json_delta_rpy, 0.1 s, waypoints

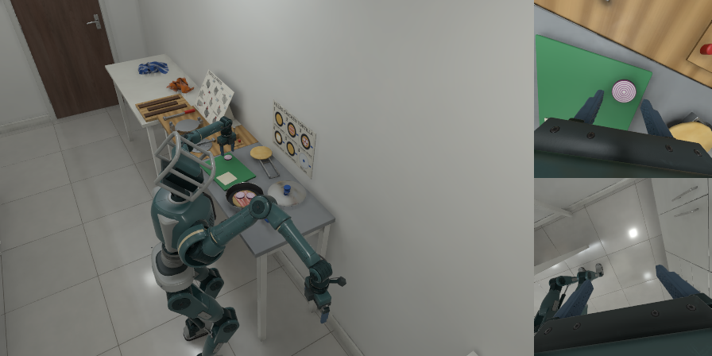R 374 -562 183, 0 0 -100, 0 -100 0, 110. L 428 648 63, -1 0 -100, 95 30 -1, 66. Base. Camera -101 -1208 1439, 30 71 -64, 92 -39 1

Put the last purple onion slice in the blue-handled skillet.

{"right": {"position": {"x": -0.1, "y": 0.2, "z": 0.1}}, "left": {"position": {"x": 1.0, "y": 0.9, "z": -16.2}, "rotation": {"roll": 0.1, "pitch": -0.5, "yaw": 0.3}}, "base": {"forward": -0.2, "left": 0.0, "turn_left": 0.0}}
